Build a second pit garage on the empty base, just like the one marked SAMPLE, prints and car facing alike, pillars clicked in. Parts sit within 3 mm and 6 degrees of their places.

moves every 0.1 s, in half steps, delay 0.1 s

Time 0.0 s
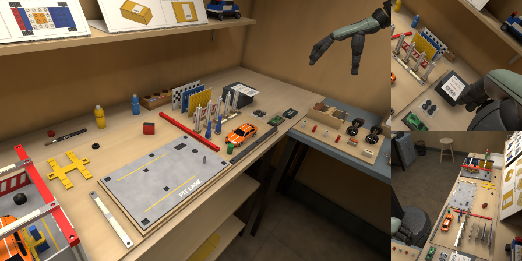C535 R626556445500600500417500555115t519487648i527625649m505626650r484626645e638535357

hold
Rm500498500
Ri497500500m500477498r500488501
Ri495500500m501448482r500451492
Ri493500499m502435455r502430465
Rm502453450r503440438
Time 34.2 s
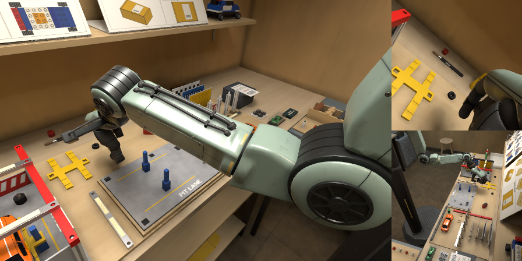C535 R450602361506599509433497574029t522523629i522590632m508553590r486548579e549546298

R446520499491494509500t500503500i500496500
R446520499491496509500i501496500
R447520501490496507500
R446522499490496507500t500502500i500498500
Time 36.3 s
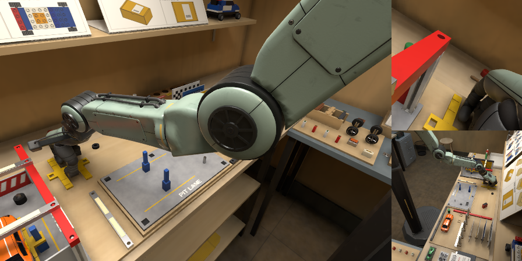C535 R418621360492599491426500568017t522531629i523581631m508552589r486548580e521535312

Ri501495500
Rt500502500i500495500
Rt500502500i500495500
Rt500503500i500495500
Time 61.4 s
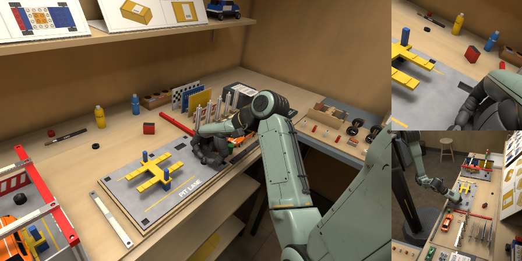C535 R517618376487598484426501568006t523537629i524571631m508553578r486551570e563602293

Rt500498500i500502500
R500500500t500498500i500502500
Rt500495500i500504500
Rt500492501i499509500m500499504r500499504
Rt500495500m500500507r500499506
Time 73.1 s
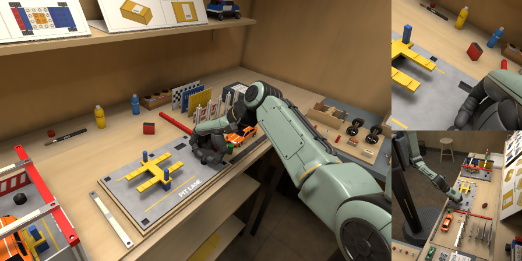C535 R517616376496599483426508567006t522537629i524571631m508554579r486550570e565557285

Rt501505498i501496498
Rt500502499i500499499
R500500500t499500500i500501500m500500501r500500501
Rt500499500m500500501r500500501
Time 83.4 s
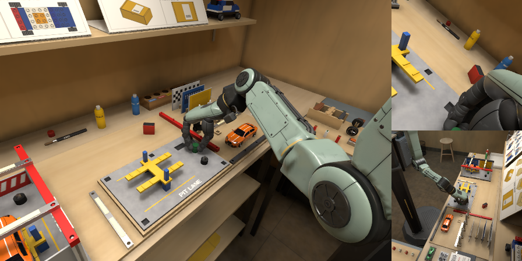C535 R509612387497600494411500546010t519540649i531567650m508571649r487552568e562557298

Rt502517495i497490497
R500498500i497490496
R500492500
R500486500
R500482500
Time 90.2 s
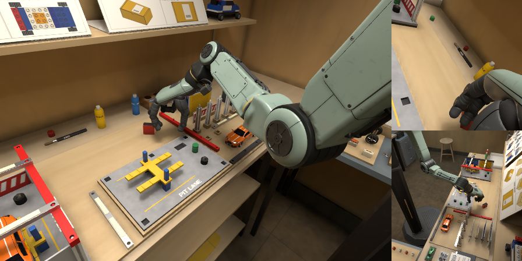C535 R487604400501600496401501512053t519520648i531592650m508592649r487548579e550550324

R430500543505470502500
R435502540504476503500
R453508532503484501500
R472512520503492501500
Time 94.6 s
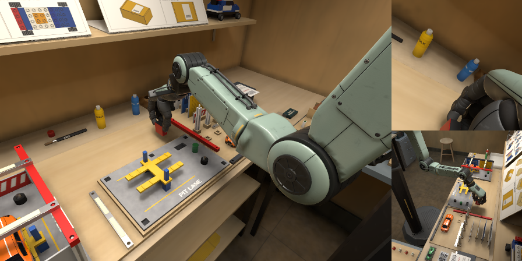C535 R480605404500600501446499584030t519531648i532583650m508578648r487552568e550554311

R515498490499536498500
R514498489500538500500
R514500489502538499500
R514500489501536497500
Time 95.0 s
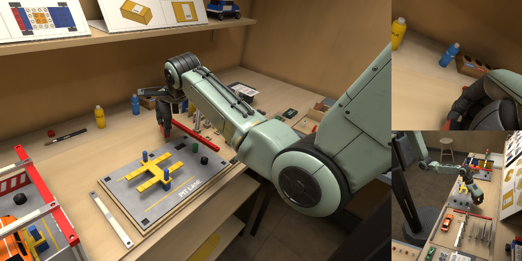C535 R484604401500600501472500596030t519531648i531583651m508578648r487552568e550555307

R515498490499536498500
R515498490499536498500
R514498489499536498500t505516496i498484496
R514498489499536498500
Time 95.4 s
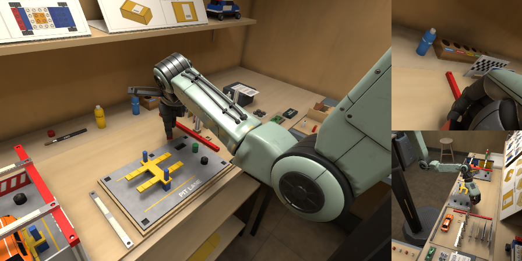C535 R487604399501600500500500600030t519531648i531583651m508578648r487552568e550555305

R515498490499536498500
R514498489499536498500
R514498489499538498500
R515500490499538498500
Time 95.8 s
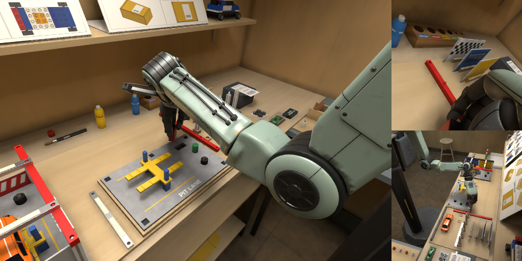C535 R491603396502600500528499596030t520531648i532583651m508578648r487552568e547555306

R515498490499536498500
R514498489497536499500
R514500489497536499500
R515500490499534498500
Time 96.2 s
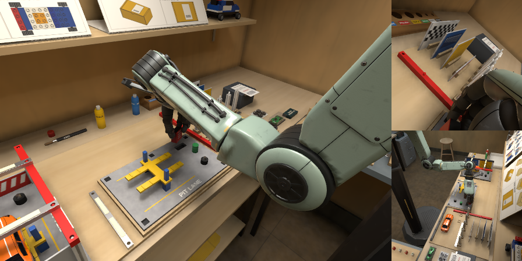C535 R494603394502600499554500584030t520531648i532583651m508578648r487552568e544554308

R514502491499532498500
R512506492500526500500
R507514497500516500500
R504520498497506499500
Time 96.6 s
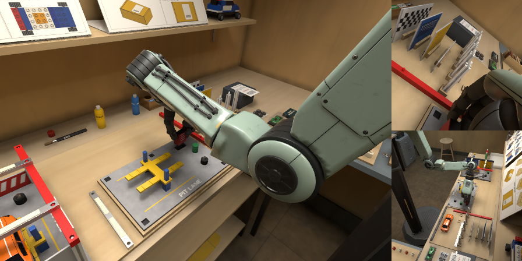C535 R497604392501600499570500571030t520531648i532583651m508578648r487552568e541553310

R500514500
hold
hold
hold
R501500497503504501500
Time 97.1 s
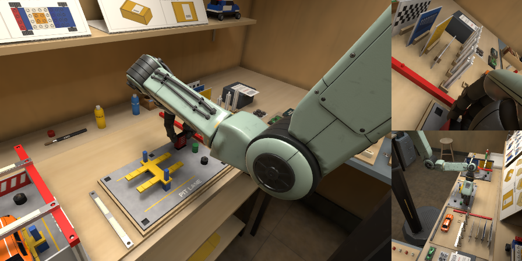C535 R497607392502600498572500569030t520531648i532583651m508578648r487552568e541552311

R501500497503506501500
R501500497503506501500t503516496m501500500
R501500497505506502500
R501500497505506502500
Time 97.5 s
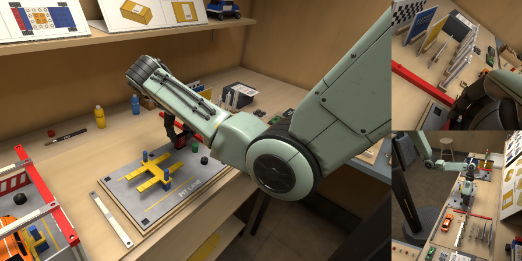C535 R497607392501600500574499567030t520531648i532583651m508578648r487552568e541552311

R501498497503506501500
R499498498503506501500t503513497i497485496m500501501
R499500498504506500500t503511498i497487497m500502501
R501500497504506500500
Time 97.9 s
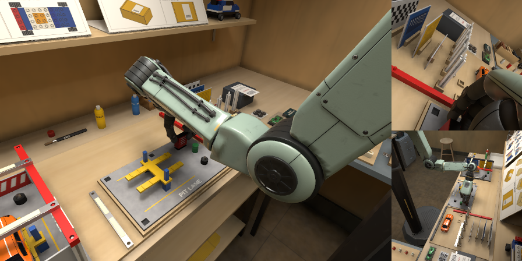C535 R497607391500600503578498563030t520531648i532583651m508578649r487552568e541553310

R501500497503506501500
hold
hold
hold
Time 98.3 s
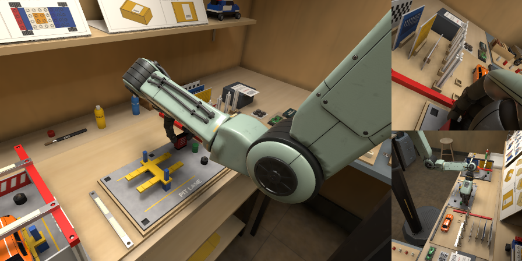C535 R497607391500600505580497560031t520531648i531583651m508578649r487552568e541553310

R500504500499500498500
R500506500
R498508501
R500508500
R500508500
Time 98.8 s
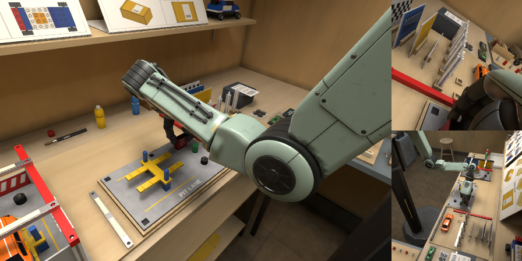C535 R497608391501600505580497560031t520531648i531583651m508578649r487552568e540552310

R500510500
R500508500
R500508500
hold
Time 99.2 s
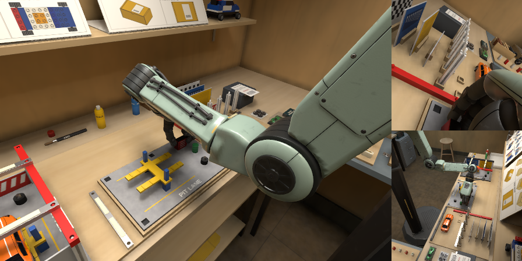C535 R497610391501600505580497560031t520531648i531583651m508578649r487552568e540552311

R500500500i498486497
Rt504514497i498485496m500501501
hold
hold
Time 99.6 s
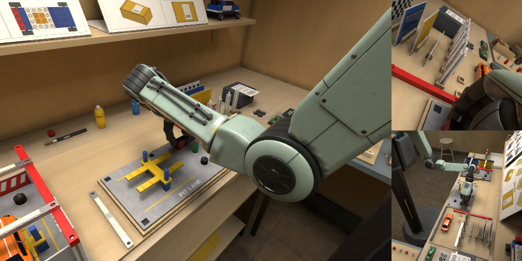C535 R497610391501600505580497560031t520531648i531583651m508578649r487552568e540552310

hold
hold
Rt503513497i498486496
R500500500t502506499i499493499m500501500
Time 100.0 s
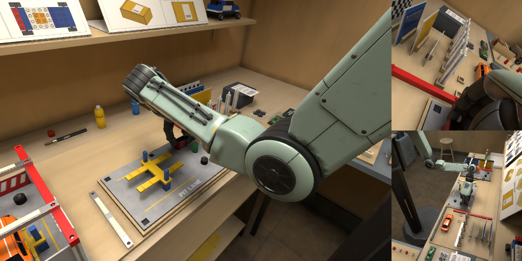C535 R497610391501600505580497560031t520531648i531583650m508578649r487552568e540552310

R499498498t501500500i500501500m500501500
Rt500499500
R500500500m500501500
Rt500499500i499500500m500502500
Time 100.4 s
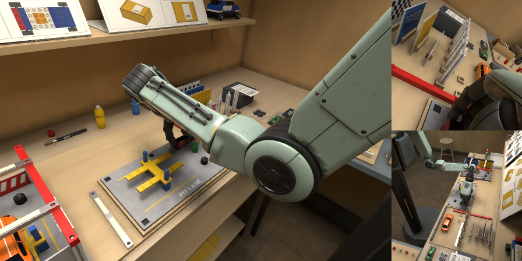C535 R497610391501600505580497560033t520530649i532585651m508579649r487552568e540552310

Rt500498500i500501500m500503500
Rt500494500i500505500m500508501r500499501
Rt500491500i500508499m500511501r500498505
Rm500510500r500497508
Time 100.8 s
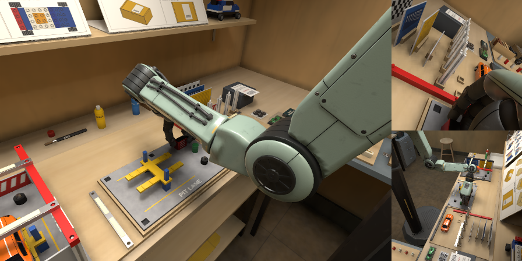C535 R497610391501600505580497560038t519527649i531587651m508582649r487552568e540552310

Rt500496500i499503499r500497508
Rr500499506
R500494500t500499500m500502500r500500504
R500476500t500496500i500504500m500505500
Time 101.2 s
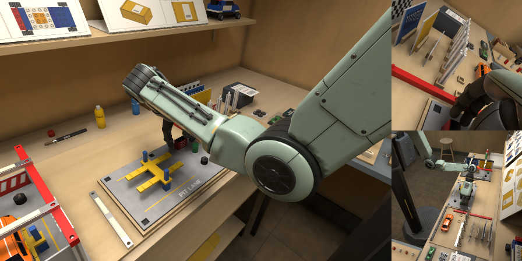C535 R497610391501600505580497560053t519520649i530593650m508592649r487548577e540552310

R506464504500494500500t500492500i500507500m500508500
R520468510500484500500t500492500i500508500m500508500
R535480517498474501500
R541488520498468501500
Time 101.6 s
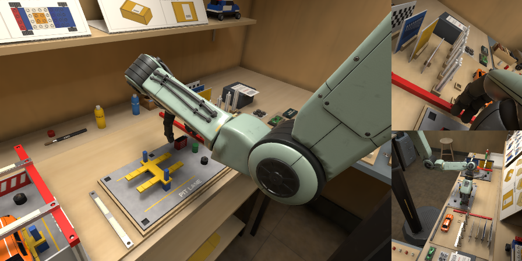C535 R499604392500600505576497565067t519513649i530599650m508599649r487549579e542553309

R544494521498466501500
R544498521498464501500
R542500522498464501500
R542500522500466500500
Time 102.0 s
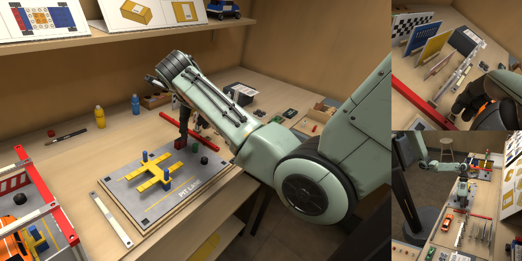C535 R508602397499600502557499582071t519511649i530601650m508601649r487549579e552556304

R544500521500466500500
R544502521498466501500
R542500522498466501500
R542500522500466500500
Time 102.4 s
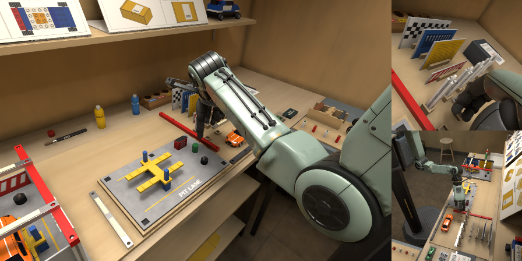C535 R518602402498600499533501594071t519511649i530601650m508602649r487549579e558557299

R544500521500466500500
R543500519497466499500
R542500522497466499500
R542500522499466498500
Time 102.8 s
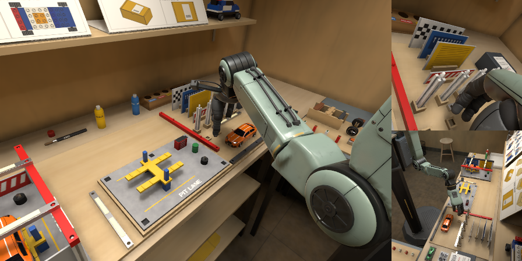C535 R527602406498600497507503600071t519511649i530601650m508602649r487549579e561557298

R542500522499466498500
R542500522497466499500
R542500522497464499500
R542500522499464498500
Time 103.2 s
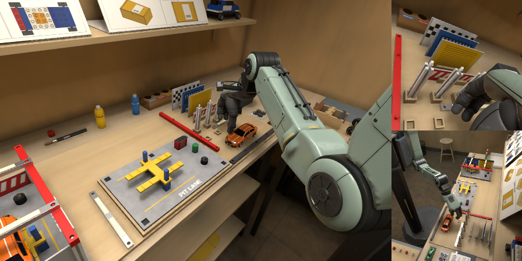C535 R536602411500600495480505598071t519511649i530601650m508602649r487549579e562557302

R544502521499466498500
R543500524499466498500
R542500522499466498500
R542500522498466496500
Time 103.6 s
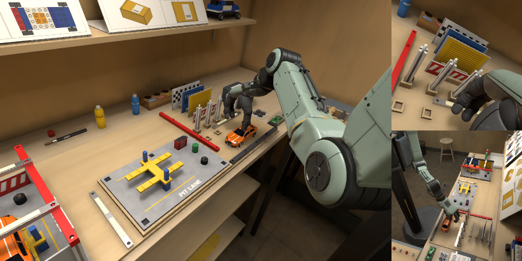C535 R546603416503600494454506589071t519511649i530601650m508602649r487549579e564555310

R541500520496466497500
R538500519497468499500
R533504517499474498500
R523512511499482498500
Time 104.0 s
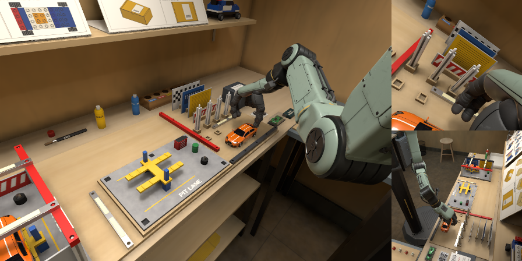C535 R554603420505600494435508576071t519511649i530601650m508602649r487549579e567553320

R512514506499490498500
hold
R502502499500500500500
hold
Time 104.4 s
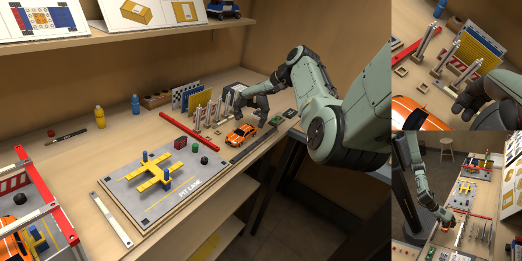C535 R558605423507600494426509567071t519511649i530601650m508602649r487549579e568551324

hold
R500512500
R497526499
R497534499
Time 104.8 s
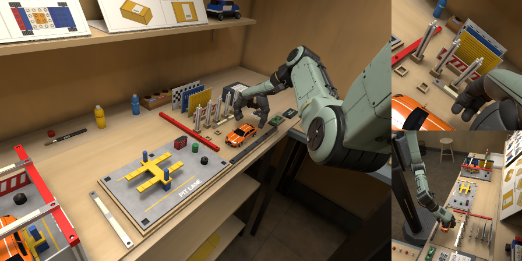C535 R558606423507600494427509567071t519511649i530601650m508602649r487549579e569551324

R500536500t500504500i500498500m500499500
R502534499t500507500i500494500m500495500
R502528499
R499516498t500505500i500495500m500495500
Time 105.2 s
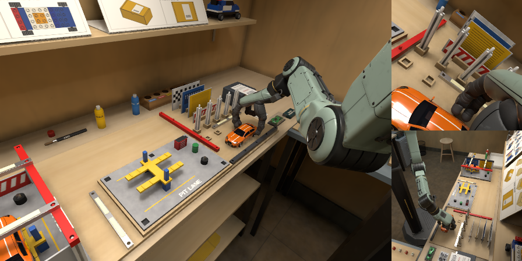C535 R558614423507600494427509567066t519514649i530599650m508600649r487549579e568551324

Rt500504500i500495500m500496500
R500500500i500495500m500496500
Rt500498500i500501500m500496500
Rt500499500i500500501m500501500
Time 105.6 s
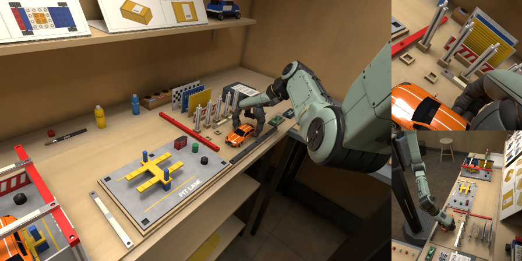C535 R558616423507600494427509567056t519518649i530593650m508594650r487549579e568551324

Rt501514498i500493499m500495499r500500499
Rt502530494i499485498m500488497r500500496
R499498498t503540489i498480496m500481495
R499490498t503538490r500500497
R500482500t504538490i498479496m499480495r500500497
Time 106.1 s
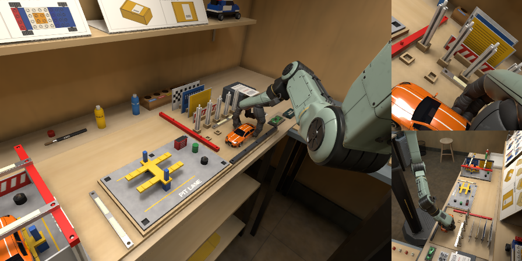C535 R558616422507600494427509567052t519522648i531592650m508593649r487549576e568551324

R501480502t504538489r500500497
R500482500r500500497
R500488500t504539489r500501497
R500494500
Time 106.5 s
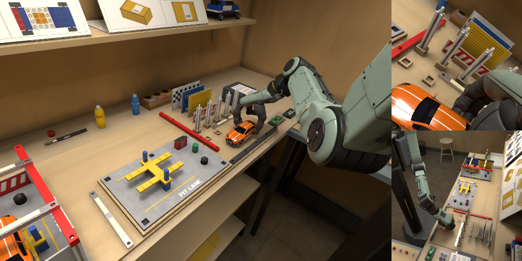C535 R558612422507600494427509567051t519521649i530592650m508592649r487549572e568551324

Rr500501497
hold
R500496500r500501498
R500480500
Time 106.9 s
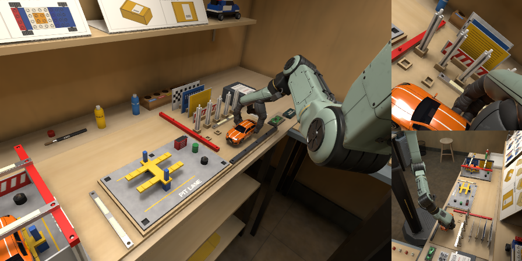C535 R558612423507600494427509567051t519521649i530592650m508592649r487550569e568551324

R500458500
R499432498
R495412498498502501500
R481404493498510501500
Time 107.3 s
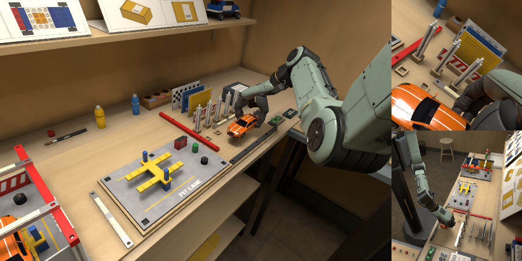C535 R558603422507600495427509567051t519521649i530592650m507592649r487551568e568551324

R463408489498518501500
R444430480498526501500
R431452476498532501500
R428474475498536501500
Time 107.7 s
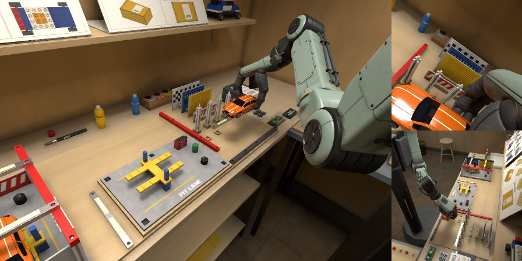C535 R552585421506600494434509574051t519521649i530592650m507592649r487551568e566552322

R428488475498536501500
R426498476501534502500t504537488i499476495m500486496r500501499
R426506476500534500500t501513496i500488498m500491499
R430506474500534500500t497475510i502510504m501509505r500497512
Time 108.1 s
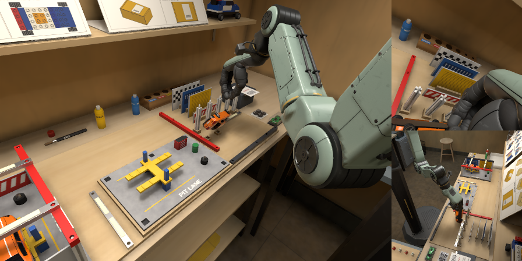C535 R534581414503600492459509591000t523558638i529572646m507573644r487551568e560554315

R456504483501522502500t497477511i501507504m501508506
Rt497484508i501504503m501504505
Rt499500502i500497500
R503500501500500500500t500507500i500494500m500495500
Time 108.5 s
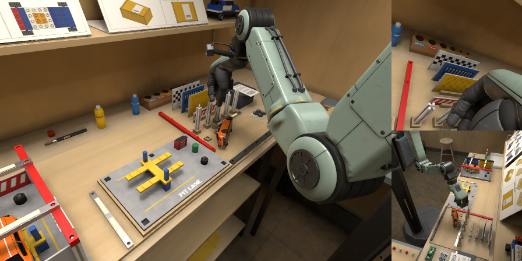C535 R524582411502600492475508596020t520539649i531578650m508578650r487548579e558555311

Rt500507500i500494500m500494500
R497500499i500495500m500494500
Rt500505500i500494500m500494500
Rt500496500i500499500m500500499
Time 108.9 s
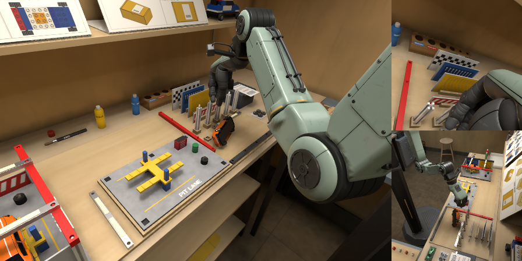C535 R525582411502600492475508596005t519546649i531571650m508570650r487548580e558555311

R504500500500494500500t500491500i500504500m500505500
R506502499503486501500t500488500i500509500m500510500
R509506500503478501500t500488500i500511500m500511500
R511506499503474501500t500488500i500511500m500511500
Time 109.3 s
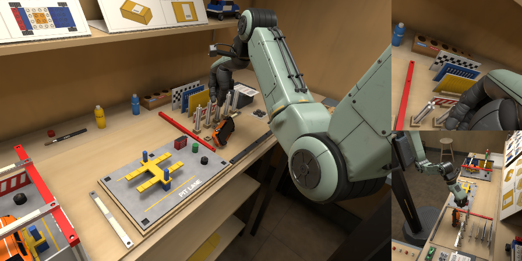C535 R525582411502600493470508595014t519540649i531573650m508573650r487548580e558555311

R513506500503472501500t500488500i500511500m500511500
R513506500501470502500t500488500i500511500m500511500
R513506500501470502500t500489500i500511500m500511500
R512506501503472501500t500489500i500511500m500511500
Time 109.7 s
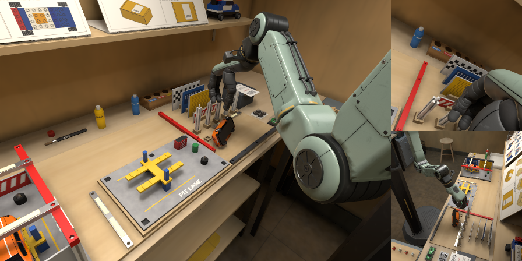C535 R528583411503600495450506587043t519525649i531587650m508587650r487548580e560555311

R511508499503472501500t500489500i500511500m500511500
R513506498501470502500
R513506500502470504500
R514506502502472504500
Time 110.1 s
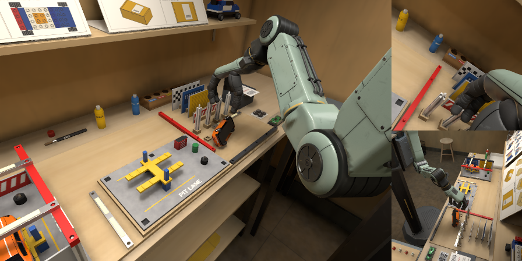C535 R531585411503600497432504573069t519512649i531600650m508601650r487548580e561555313

R513508500501472502500
R512508501501472502500
R511516499501472502500
R510524502501474502500
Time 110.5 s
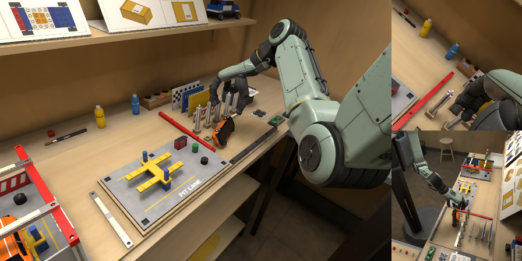C535 R533586411501600499417502556071t519511649i531601650m508602650r487548580e563554317

R506538504501478502500
R502552504501484502500
R496558502500492500500
R496556502
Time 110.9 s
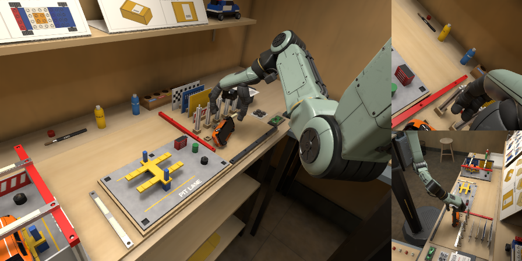C535 R534595412500600500409500541071t519511649i531601650m508602650r487548580e564553320

R496548500
R497542499
R500538500
R502538499
